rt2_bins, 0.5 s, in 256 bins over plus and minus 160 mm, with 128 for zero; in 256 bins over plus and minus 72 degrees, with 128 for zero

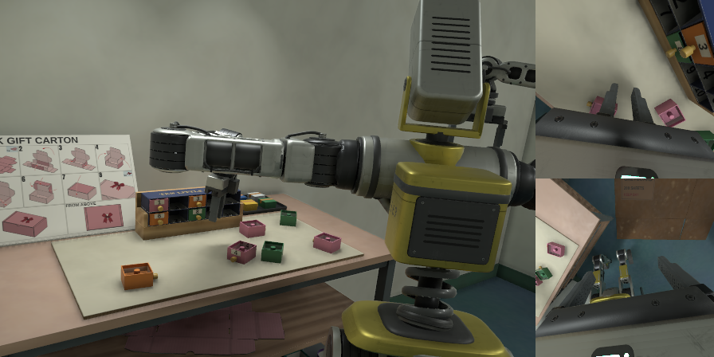R 353 -197 342, 0 0 -100, 0 -100 0, 110. L 293 472 102, 3 12 -99, 98 -19 0, 25. Base. Camera -832 280 490, 97 5 -23, 7 -99 9

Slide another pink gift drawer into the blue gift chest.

0 128 128 128 128 128 128 0 86 99 119 99 132 201 198 128 128 128
